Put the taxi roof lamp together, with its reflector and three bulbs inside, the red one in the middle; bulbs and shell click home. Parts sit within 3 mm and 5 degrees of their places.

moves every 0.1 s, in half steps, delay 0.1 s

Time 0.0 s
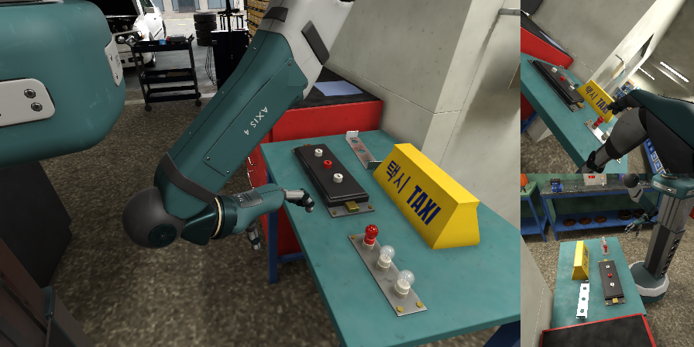C534 R504595340540588526578453540096t515488623i521606624m504606625e517498343

hold
B500500502
B500500507
B500500514
B500500522
B500500529
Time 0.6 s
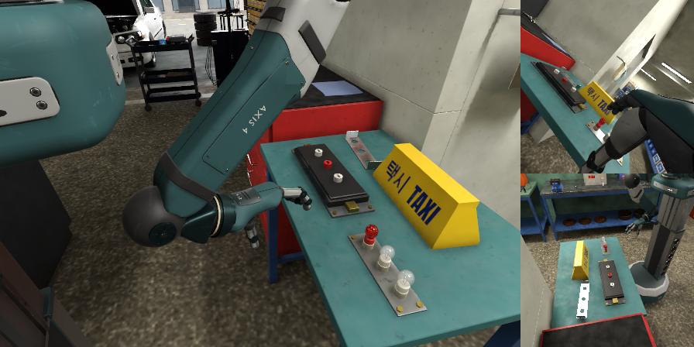C534 R503595342539588528577453542096t515488623i521606624m504606625e516498344

B500500536
B500500542
B500500548
B500500554
R498500502 B500500560
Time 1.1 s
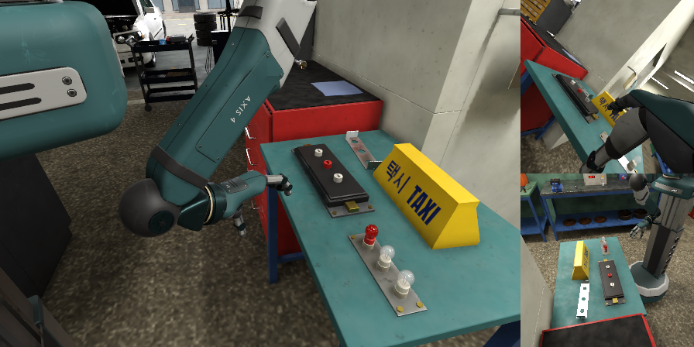C534 R495595352534588533570453553096t515488623i521606624m504606625e508498355

B500500566
B500500570
R500500500500500500500 B500500574
B500500577
B500500580
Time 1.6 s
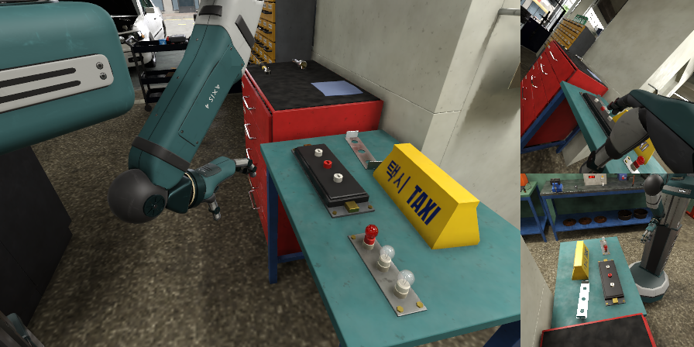C534 R478595367525588541555453569096t515488623i521606624m504606625e491498372

B500500583
B500500585
B500500587
B500500587
B500500588
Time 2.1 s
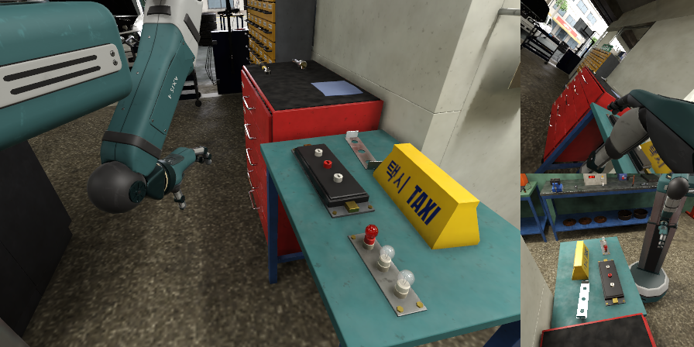C534 R454595377511588546531453583096t515488623i521606624m504606625e464498387

B500500587
B500500587
B500500585
B500500582
B500500579
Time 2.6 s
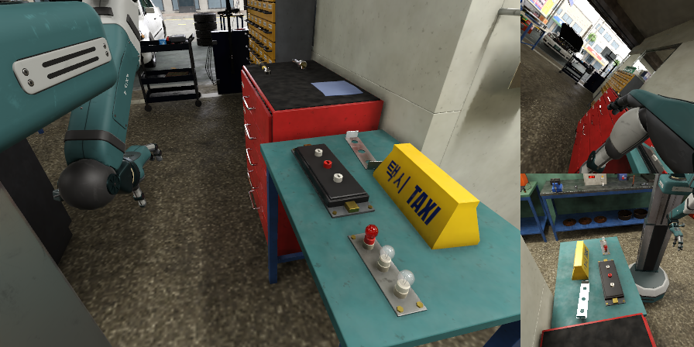C534 R427595380496588547504453588096t515488623i521606624m504606625e434498392

B500500576
B500500571
B500500568
B500500562
B500500557
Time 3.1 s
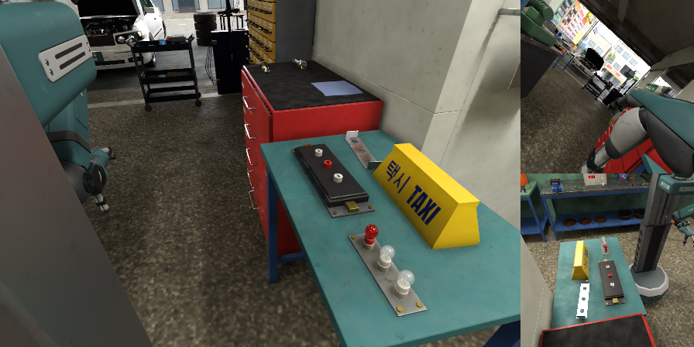C534 R404595376484588545480453586096t515488623i521606624m504606625e407498389

B500500551
B500500545
B500500539
R502500500 B500500532
B500500525
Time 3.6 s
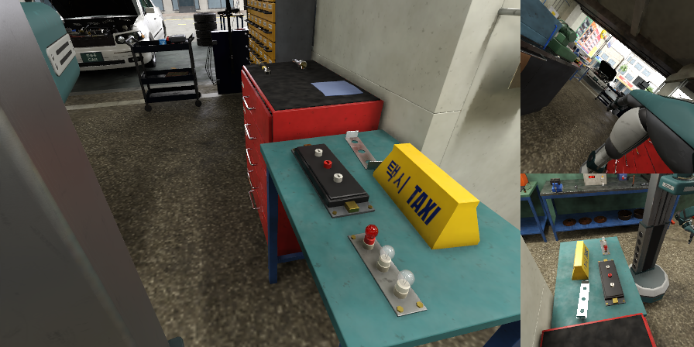C534 R391595370477588541466453581096t515488623i521606624m504606625e390498384

B500500518
R500500502500500500500 B500500510
B501500502
B505500494
B513500484
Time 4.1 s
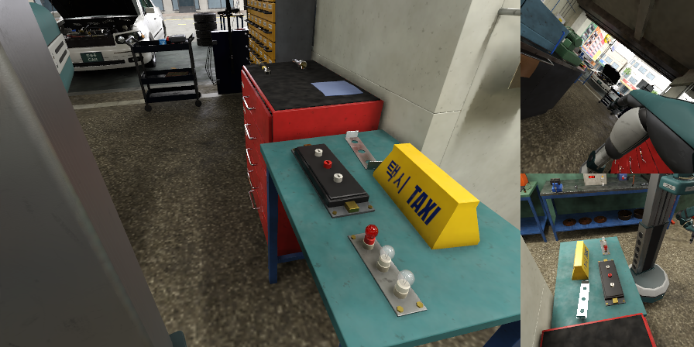C534 R388595369475588541463453580096t515488623i521606624m504606625e386498381

R500500502 B522499473
B530499463
B537499455
B544498447
R502500500 B550497438
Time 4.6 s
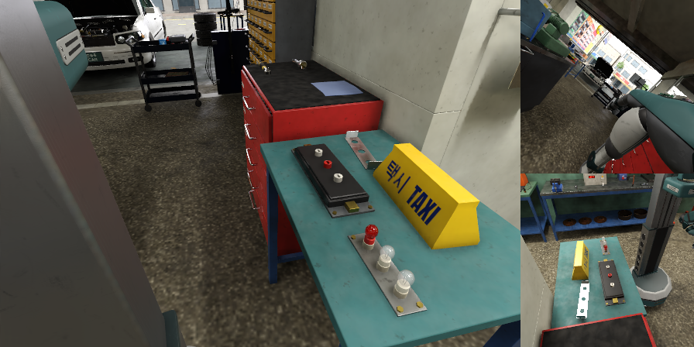C534 R391595387480588543473452584096t515488623i521606624m504606625e390498397

B555497432
B560496428
B564495423
R502500502 B567495419
B568495419
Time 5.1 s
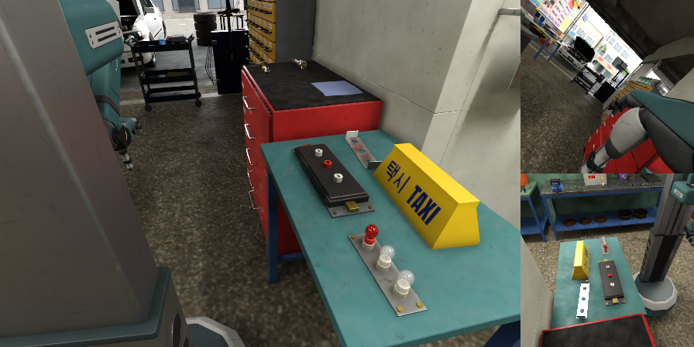C534 R408595423492588547496453588096t515488623i521606624m504606625e408499432

B569495418
R502500498500500500500 B568495418
R502500498 B566495420
B564495422
B561495427
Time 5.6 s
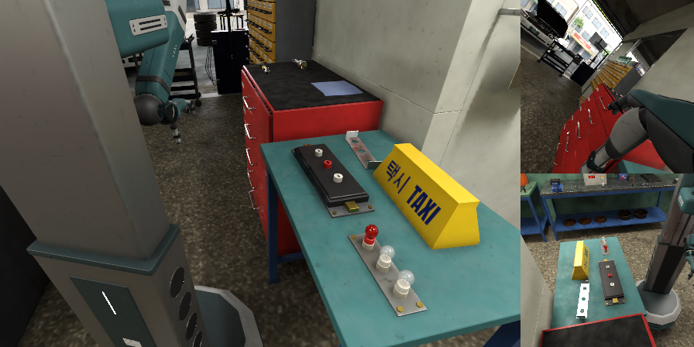C534 R436595459507588547522453585096t515488623i521606624m504606625e440499467

B556496434
B550497442
B543497449
B537498455
B529498466
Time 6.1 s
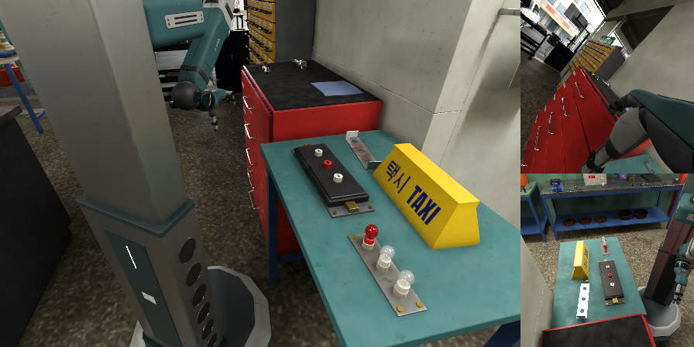C534 R465595479517588544541453578096t515488623i521606624m504606625e471498487

B522499476
R498498498 B513499485
R496498498
hold
hold
